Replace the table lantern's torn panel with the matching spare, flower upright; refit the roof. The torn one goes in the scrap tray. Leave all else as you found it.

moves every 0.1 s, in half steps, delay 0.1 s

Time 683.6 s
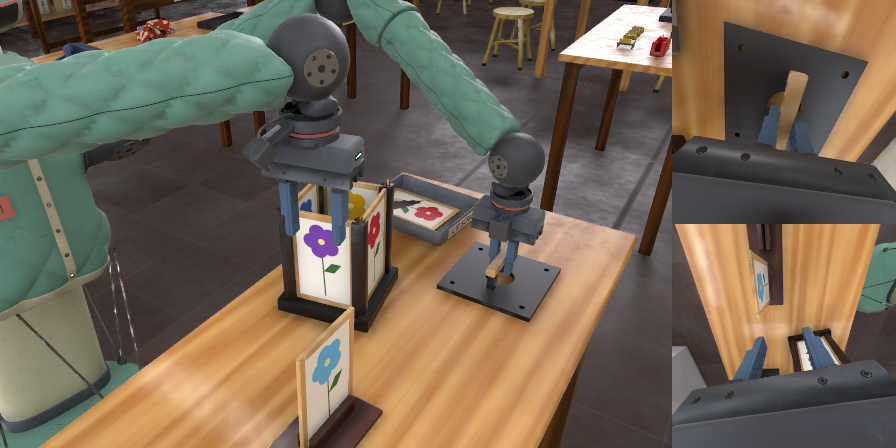C531 R493596404500600499408500538051e372551367 L572657469501600500583500444016e499549560

L498480501
L496460500
L489430498
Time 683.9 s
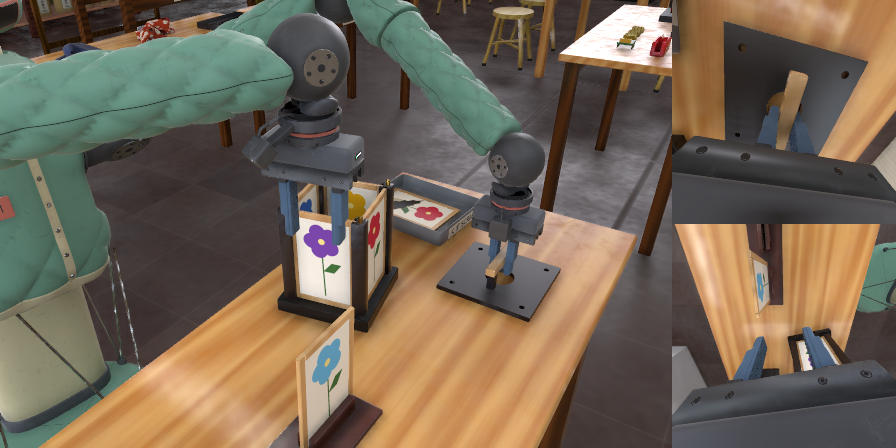C531 R494596404500600499408500538051e372551367 L573655469500600500583500444016e498548561

L480408497
L471394496500498500500
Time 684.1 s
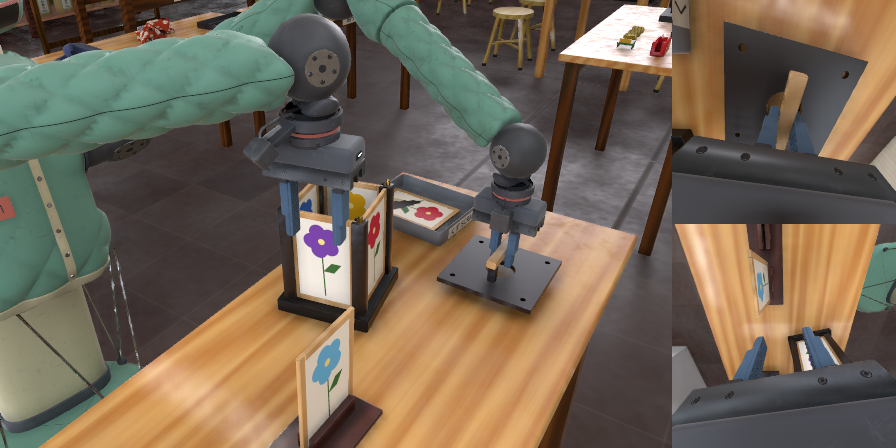C531 R494596404499600499408500538051e372551367 L572648469500600500583500444016e496545563

L464392497e478464498
L462392496500496500500e478466500
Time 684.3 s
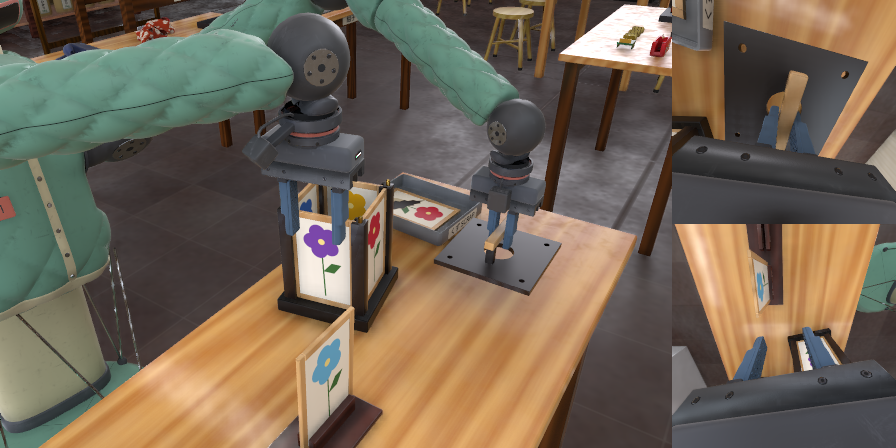C531 R493595404500600499408500538051e372551367 L568637468500600500583500444016e492540565

L462392496e490488513
L463392497e494494513
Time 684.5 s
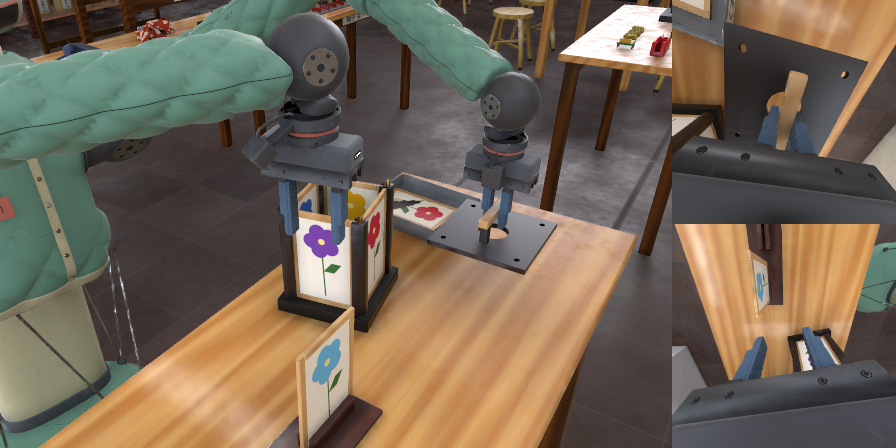C531 R493596404500600499408500538051e372551367 L565626468501600500584500446016e490537568

L461398498500496500500e489484504
L451402496
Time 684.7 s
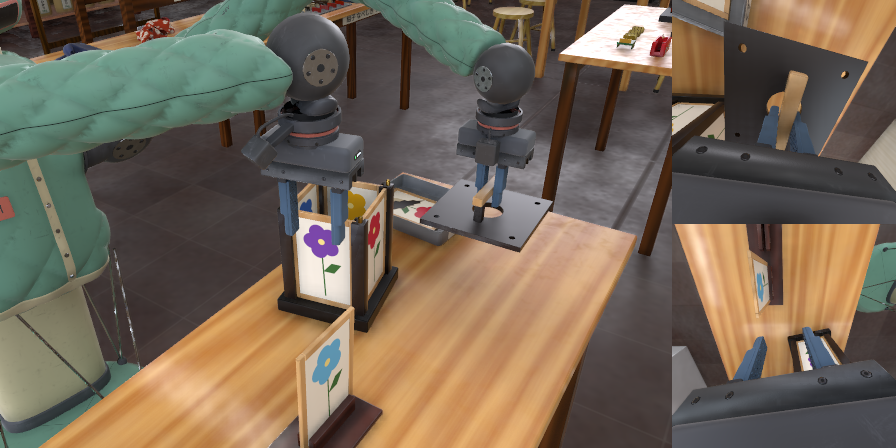C531 R494596404500600499408500538051e372551367 L561616468501600500584500446016e488535571

L437404492500494500500
L422420492500494500500
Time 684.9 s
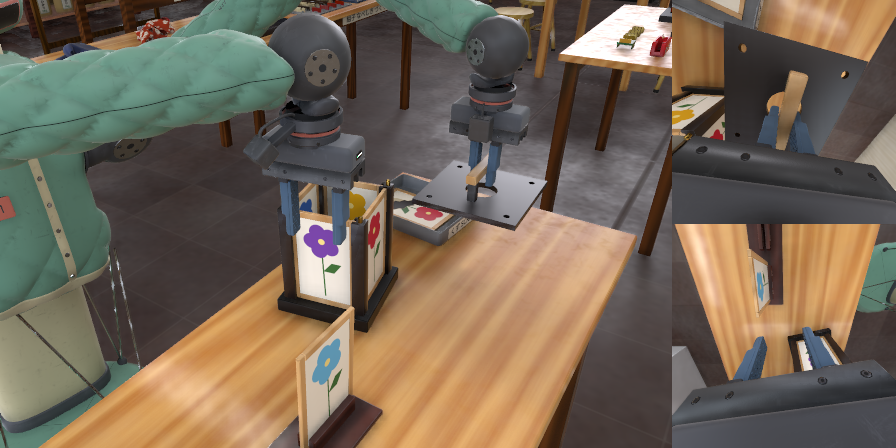C531 R494596404499600499408500538051e372551367 L556606467501600500585500447016e484530573

L408438489500492500500e487486510
L398462491503492501500e498504518
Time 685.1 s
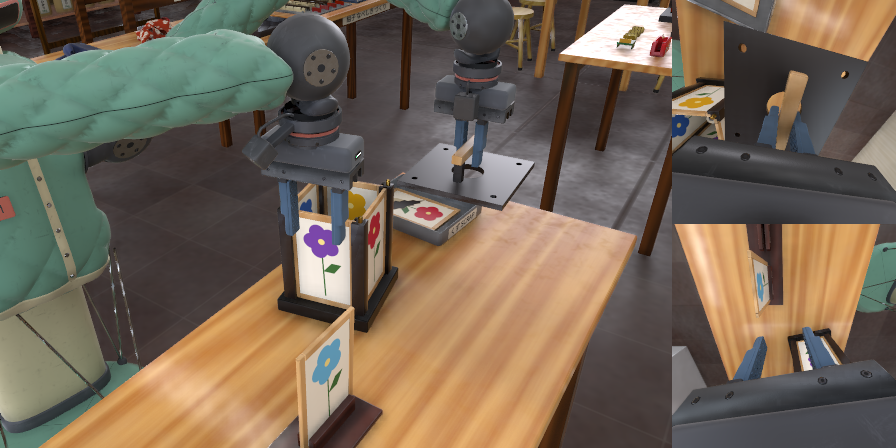C531 R493596404500600499408500538051e372551367 L548598466501600500586499450016e481528576

L395482490501492502500
L391492491500492500500
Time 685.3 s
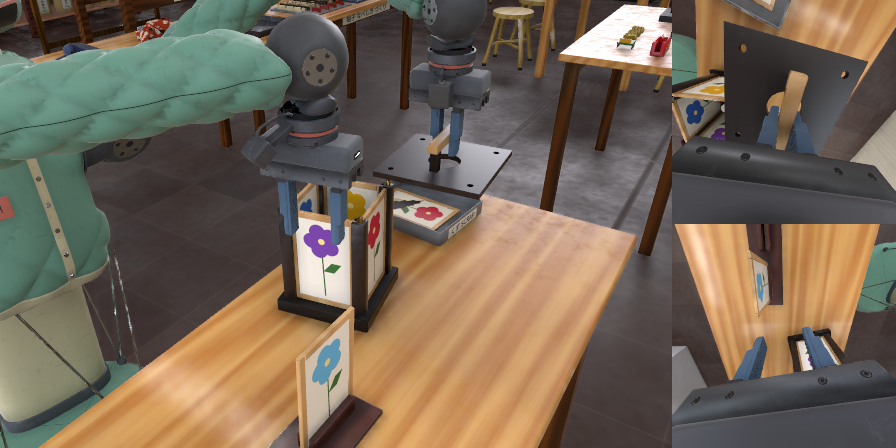C531 R493596404500600499408500538051e372551367 L537595465501600501588500452016e480527579

L388496488500490500500
L386496489500490500500
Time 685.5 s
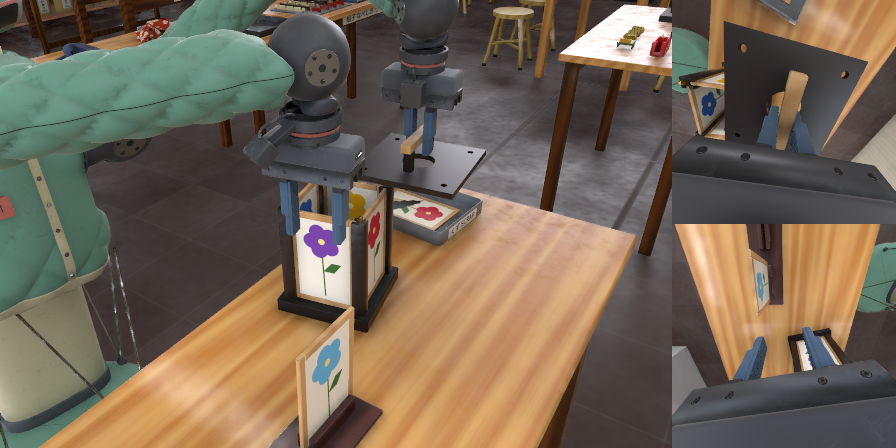C531 R494596404499600499408500538051e372551367 L526595464501600501589499455016e477524581

L390496487500492500500
L399500490500492500500
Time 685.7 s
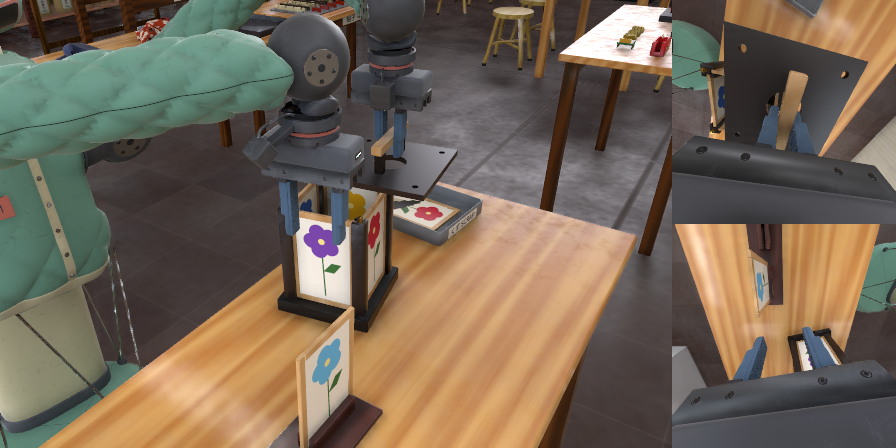C531 R493596404500600499408500538051e372551367 L515595462501600501591499458016e474522582

L415506492501492502500
L444514494
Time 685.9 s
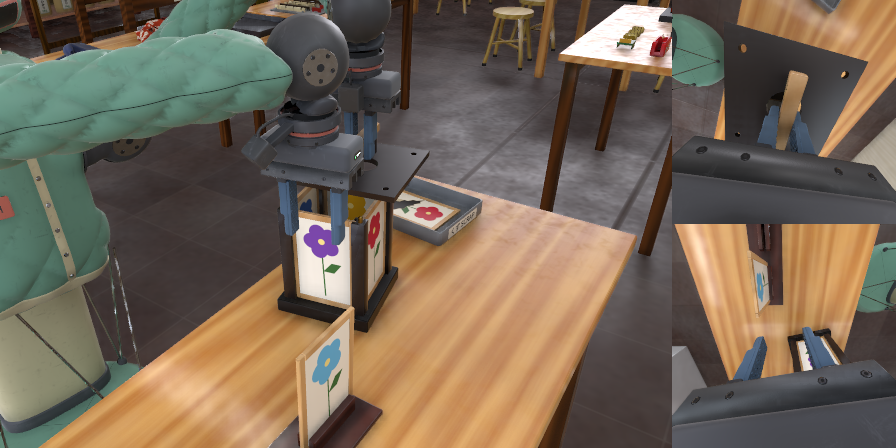C531 R493596404500600499408500538051e373551367 L505596461501600501592499461016e471519582

L469520497e512508487
L489514498
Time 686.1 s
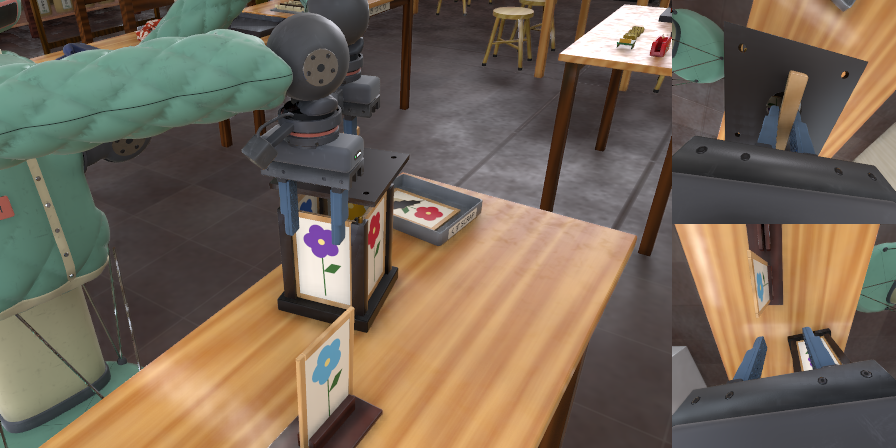C531 R493596404500600499408500538051e373551367 L500598461501600501593500462016e471519582

L496504500
hold
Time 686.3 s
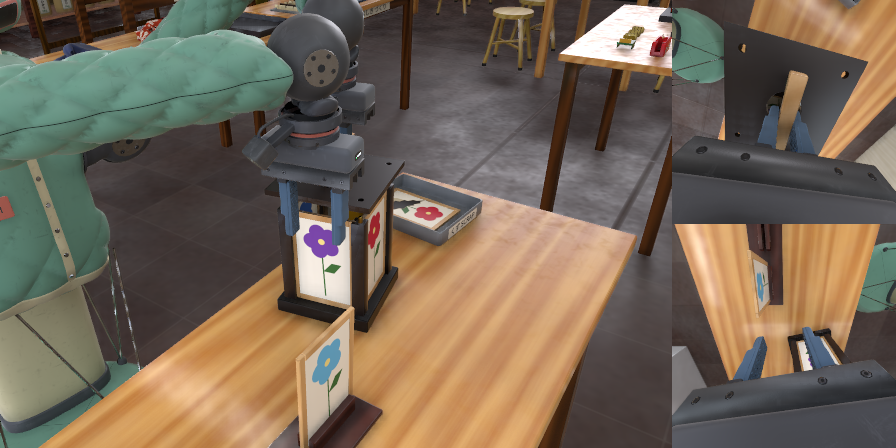C531 R494596404499600499408500538051e373551367 L500600461500600501593500462016e472520582

hold
hold
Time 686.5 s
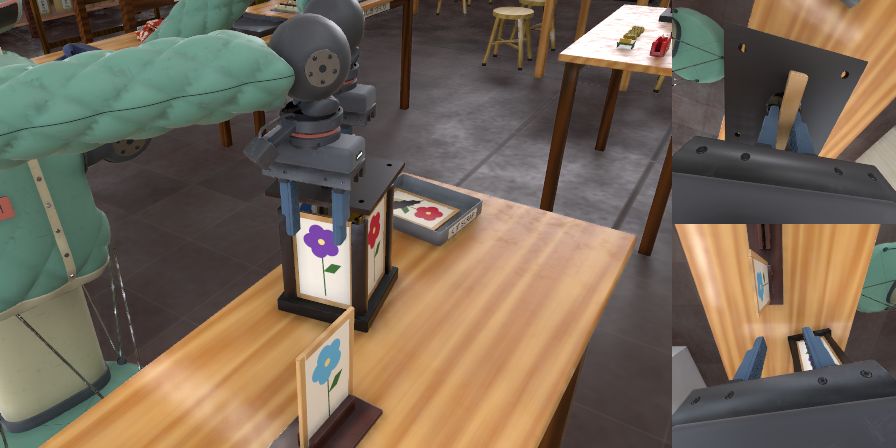C531 R494596404500600499408500538051e373551367 L500600461500600501593500462016e472520582

hold
hold
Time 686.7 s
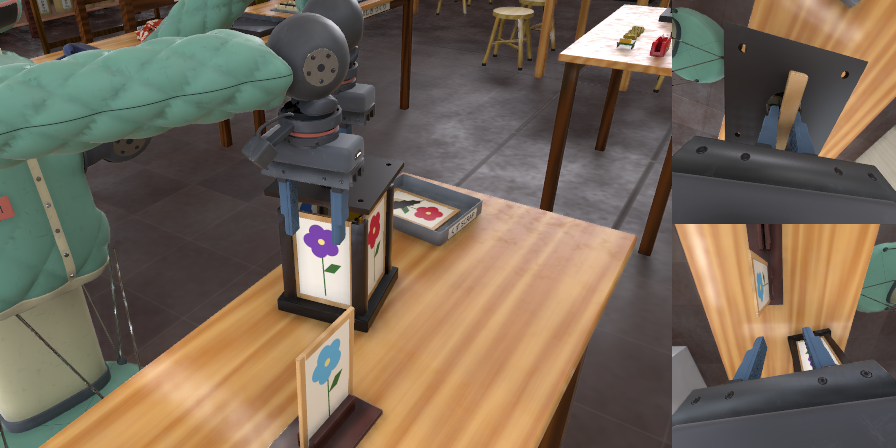C531 R493596404500600499408500538051e373551367 L499599461500600501593500462016e472520582

L496508501
L496520501
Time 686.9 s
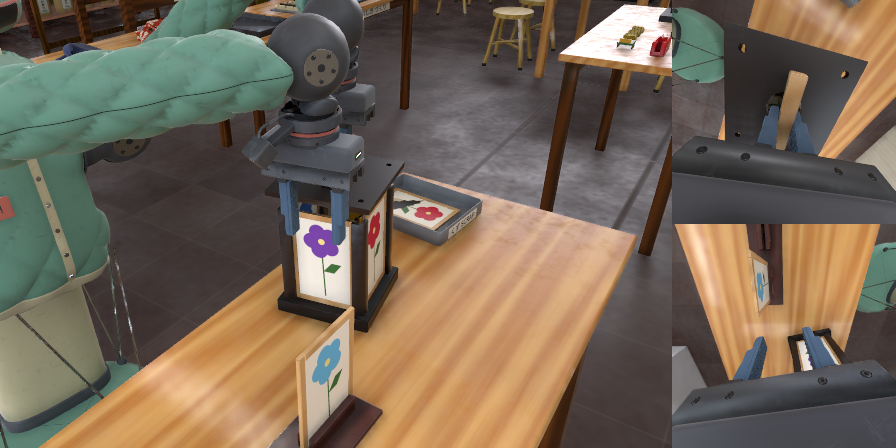C531 R494596404500600499408500538051e373551367 L499600461500600501593500462016e472520582

L496524501
L497520499
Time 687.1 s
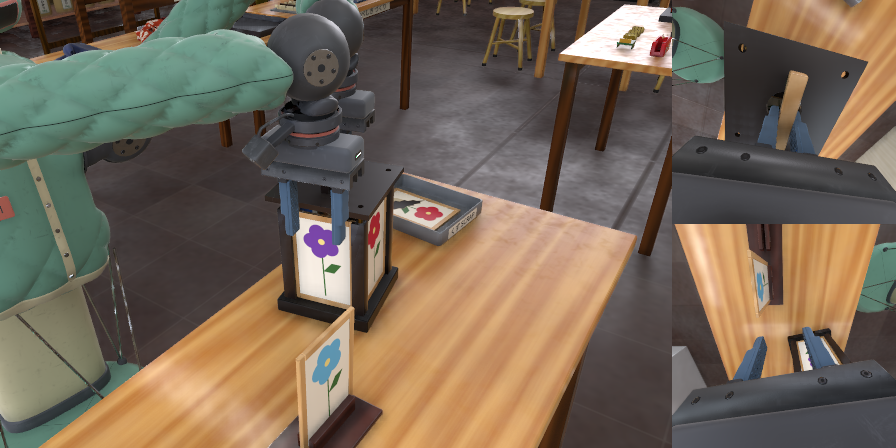C531 R494596404500600499408500538051e373551367 L499603461500600501593500462016e473520581

L497516499
L496514501
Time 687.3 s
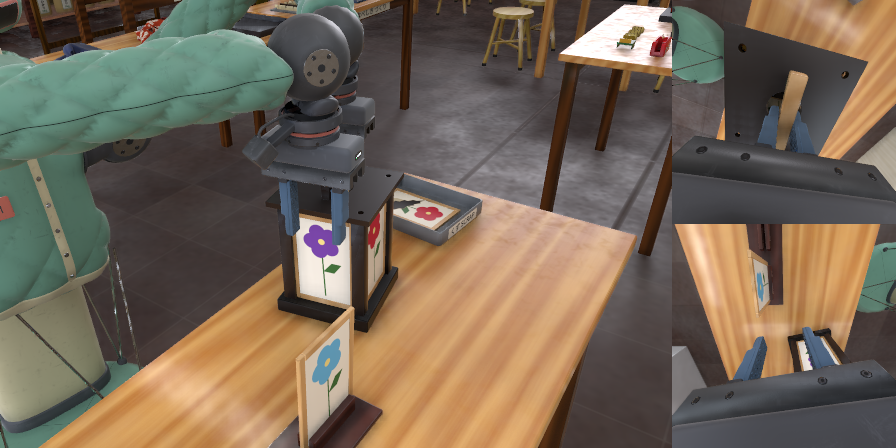C531 R494596404500600499408500538051e373551367 L500605461500600501593500462016e473521581

L496508501
hold
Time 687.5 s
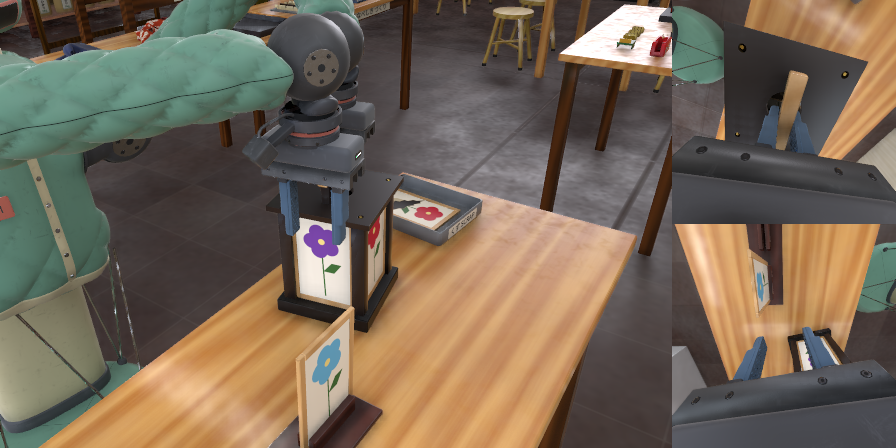C531 R493596404500600499408500538051e373551367 L499607461500600501592500462016e473521581

hold
L497498499500500500534
hold
